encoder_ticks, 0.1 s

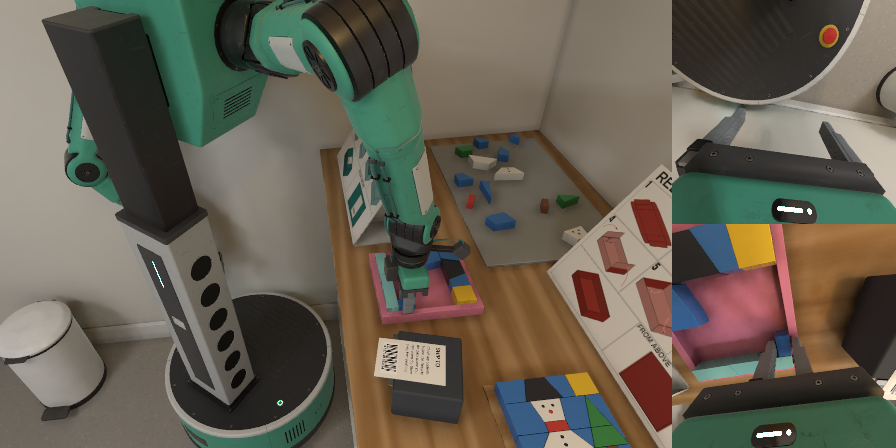R joints 62 131 -135 123 -119 26 53, -10 -574 899, -1 0 -100, -78 -63 0, 23. L joints -27 15 -26 67 1 -37 69, 84 241 467, -1 0 -100, -64 77 0, 110. Torso joints 780. Base. Camera -564 -813 1593, 63 45 -63, 55 -83 -5
2750,3537,514,3443,690,2340,2655,23,1741,2215,1749,2807,2058,1631,2835,110,780,0,0,2048

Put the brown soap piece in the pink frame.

2730,3545,534,3454,703,2340,2647,23,1742,2215,1749,2807,2059,1632,2834,110,780,0,0,2048
